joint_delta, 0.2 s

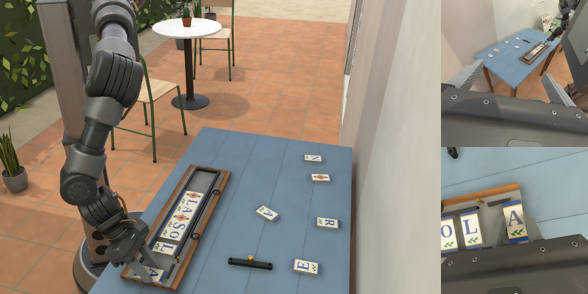R joints 19 86 -137 79 53 -13 -56, 87 -756 35, 45 -26 -86, -48 -87 1, 34. L joints 19 64 27 140 -64 41 -98, 340 257 496, 16 -93 -33, -98 -11 -17, 110. Torso joints 902. Camera 102 -1443 798, 19 83 -53, 97 -23 0

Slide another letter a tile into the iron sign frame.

R515509510532481491473515 L501500498500500499500500
